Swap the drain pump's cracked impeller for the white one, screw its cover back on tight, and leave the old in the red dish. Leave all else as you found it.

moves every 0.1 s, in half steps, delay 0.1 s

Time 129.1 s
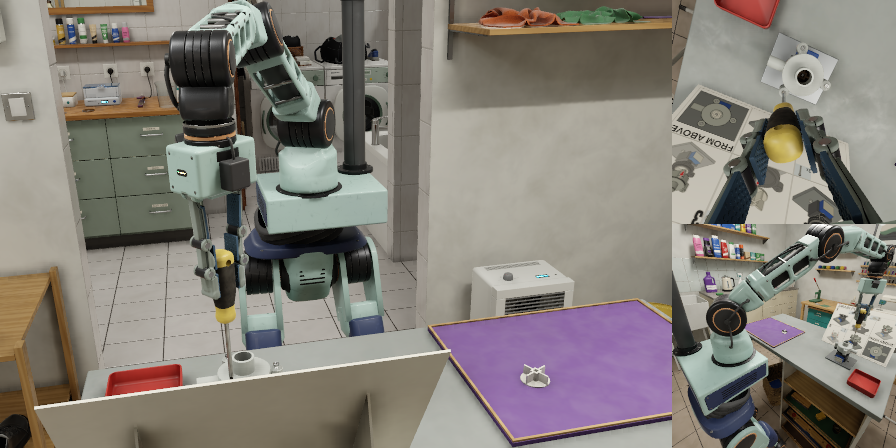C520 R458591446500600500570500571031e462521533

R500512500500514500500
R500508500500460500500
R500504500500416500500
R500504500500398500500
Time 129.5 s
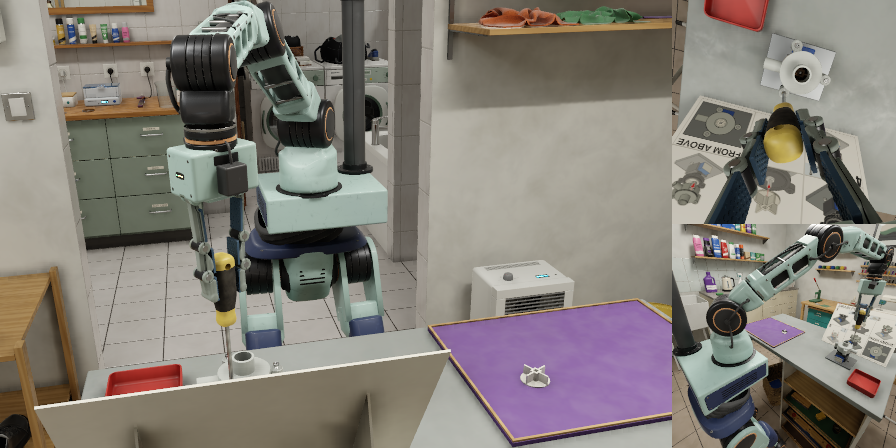C520 R458592446500600500566500575031e463521533

R500504500500394500500e479506502
R500504500500394500500
R497504499499394498500
R499504498499392498500
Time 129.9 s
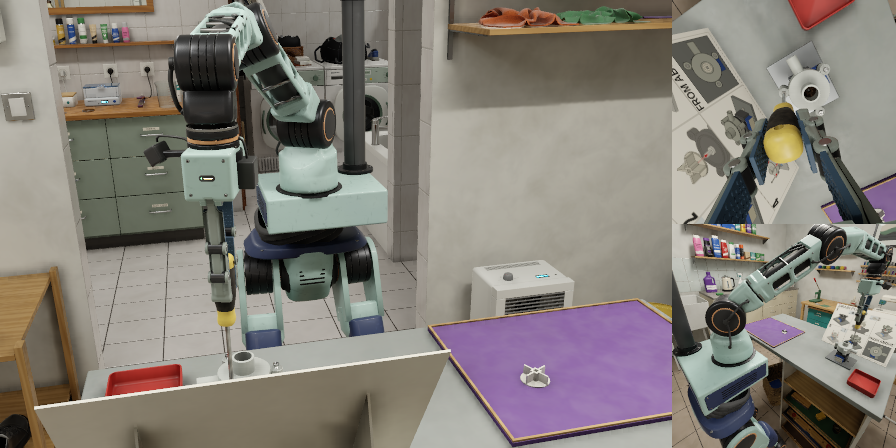C520 R458592446500600500494500600031e459522534

R499504498500394500500
R501504497500394500500
R499504498499394498500
R499504498499394498500e479508502
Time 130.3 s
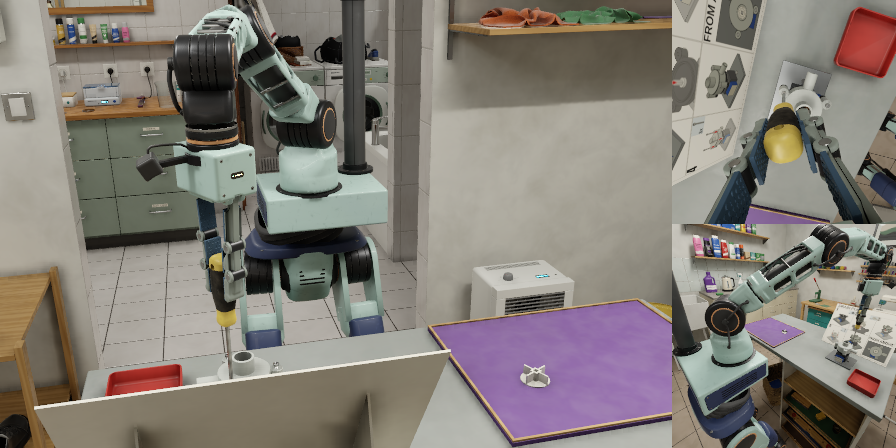C520 R458592446500600501424499565031e457523533

R502504499499394498500
R502504499499394498500
R500504500499394498500
R499504498499394498500
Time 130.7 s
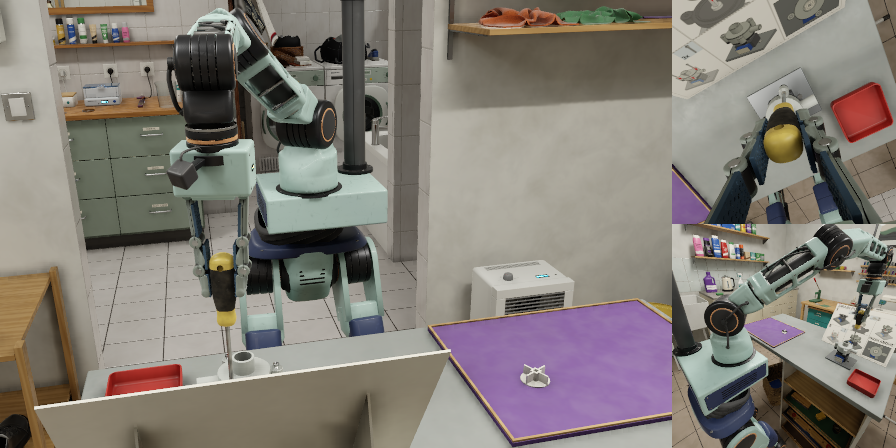C520 R458592446499600500400499491031e454525533

R501504497499394498500
R501504497500392500500e481512498
R502504499500392500500
R499504498499394498500
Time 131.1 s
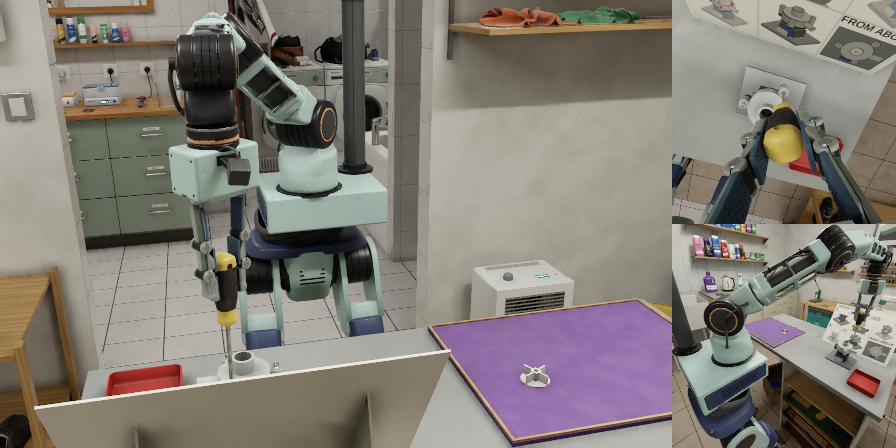C520 R458592446499600500437500422031e451526533

R499504498499394498500
R499504498499394498500
R501504497499394498500
R501504497499394498500e486514498
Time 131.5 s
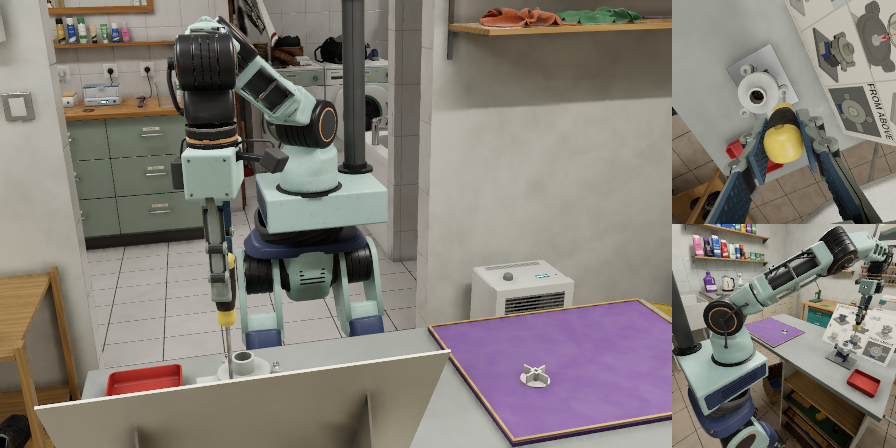C520 R458592446499600500511500401031e449528533

R502504499500402500500
R500504500499438498500
R500504500499478498500
hold
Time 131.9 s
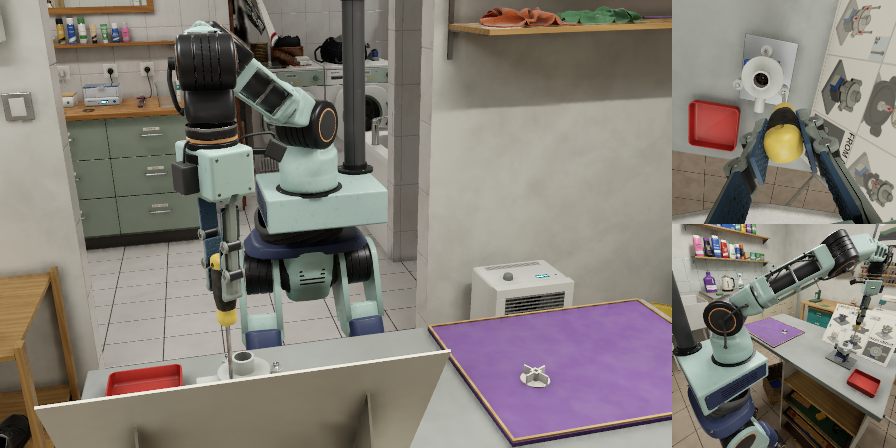C520 R458592446500600500563500422031e447530533

hold
R501496497500508500500
R502490499499524498500
R500490500499556498500
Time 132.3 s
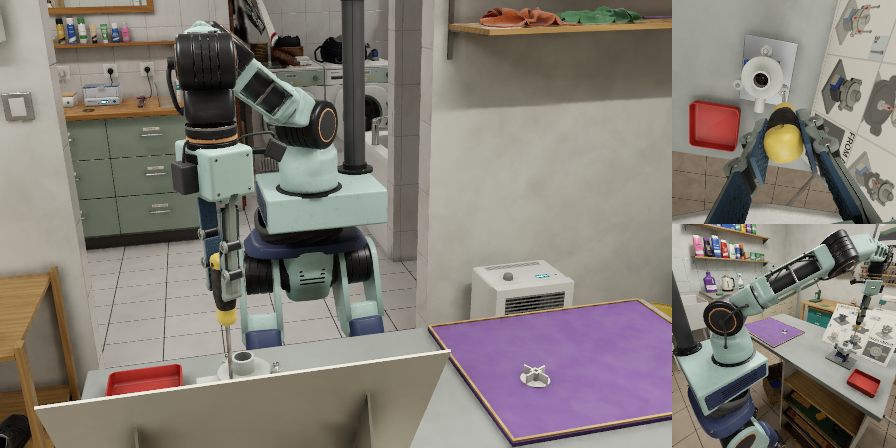C520 R458592446500600500559500419031e447530533

R501496502500586500500e504496500
R500500500500600500500
R500500500500602500500
R500498500500604500500
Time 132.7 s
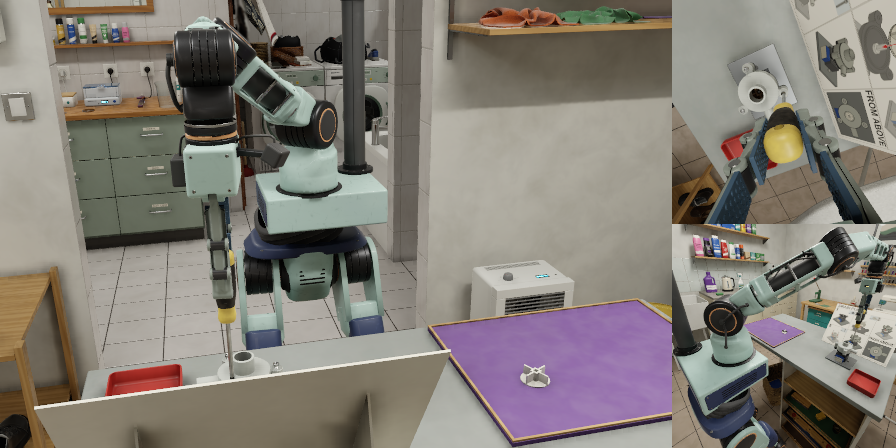C520 R458591446500600500498500400031e448528533

R500500500500602500500
R500500500500602500500
R500498500500602500500e508496498
R500498500500602500500
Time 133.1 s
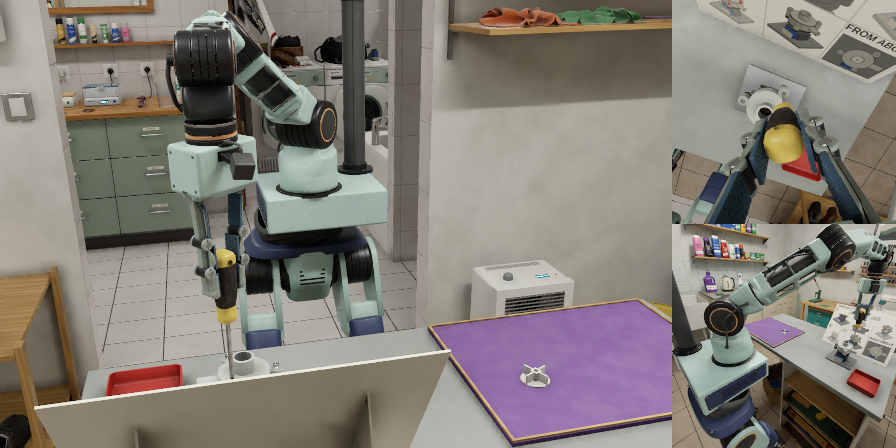C520 R458591446500600500429500430031e451526534

R500502500500604500500
R500500500500602500500
R502498499500604500500
R500498500500604500500
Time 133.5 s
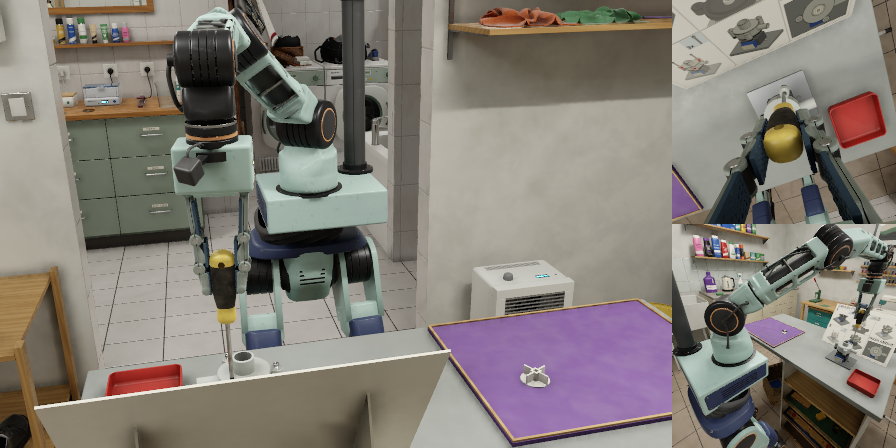C520 R458591446500600500400500501031e454525533

R500500500500602500500e507496501
R500500500500602500500
R497500499500604500500
R500500500500602500500
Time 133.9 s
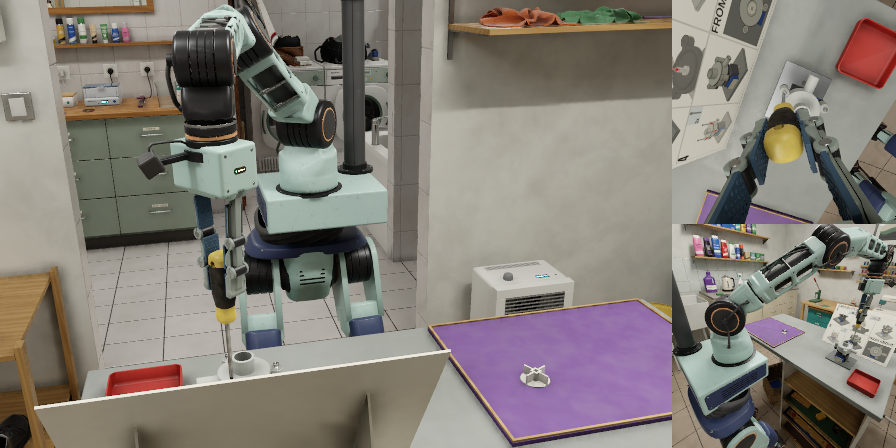C520 R458591446500600500430500571031e456523533

R500500500500602500500
R500498500498602501500
R500498500498602501500e508492503
R501500502500602500500
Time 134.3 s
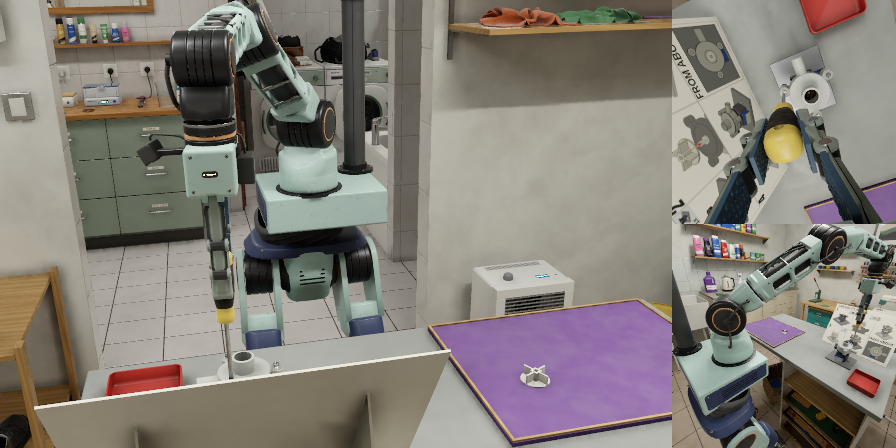C520 R458591446500600500500500600031e459522533

R498500501500604500500
R500498500500604500500
R501500502500596500500
R500506500500560500500
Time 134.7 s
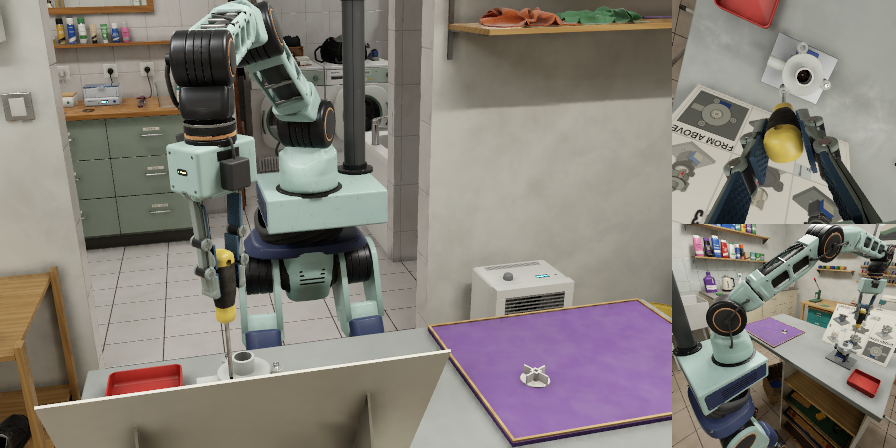C520 R458591446500600500570500571031e462521534

R500512500500514500500
R500510500500458500500
R500504500500416500500e482506500
R500504500500396500500
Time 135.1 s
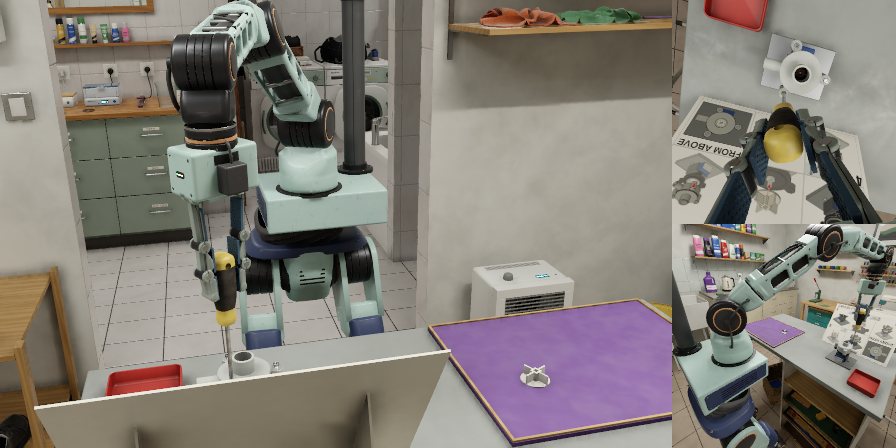C520 R458592446500600500567500575031e463520534

R499504498500394500500
R499504498500394500500
R499504498500394500500
R499504498499394498500
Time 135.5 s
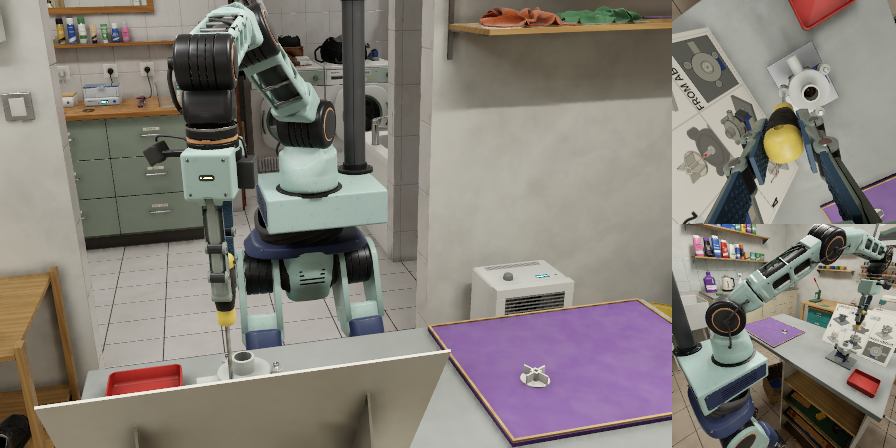C520 R458592446500600500494500600031e460522533

R499504498499392498500e478508500
R499504498500392500500
R499504498500392500500
R499504498499392498500
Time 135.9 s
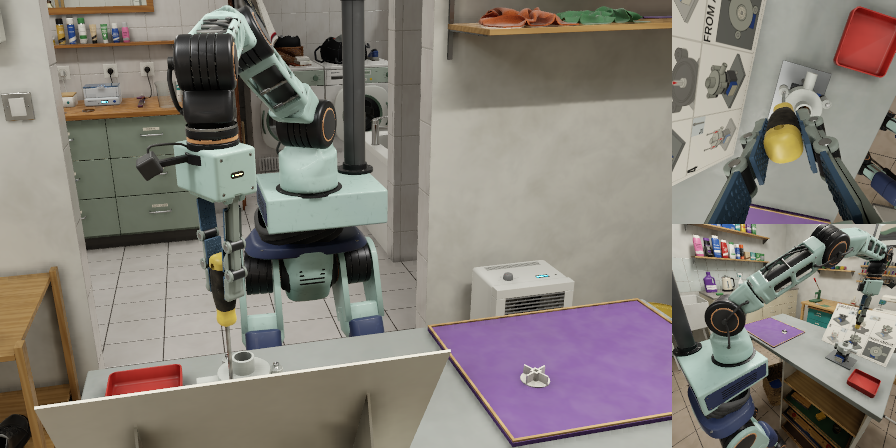C520 R458592446499600501424499565031e456523533

R499504498499394498500
R500504500499394498500
R502502499499392498500e480508501
R501502497499392498500
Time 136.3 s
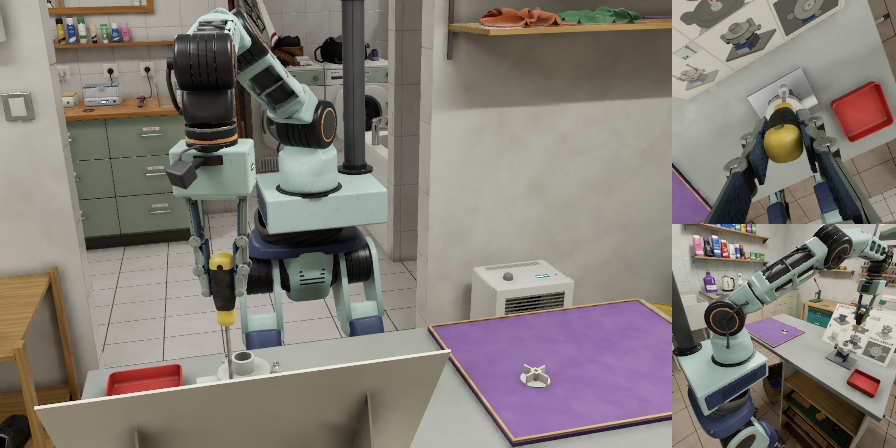C520 R458592446499600500400499492031e454524533

R499502498499392498500
R500502500499394498500
R502502499499394498500
R501502497499394498500e481514498
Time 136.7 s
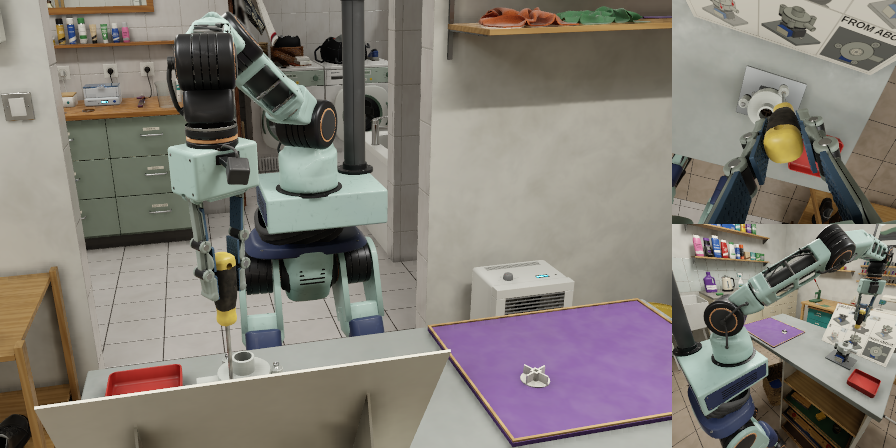C520 R458592446499600500437500422031e451526533

R501502497499394498500
R499502498499394498500
R500502500499396498500
R500502500499396498500
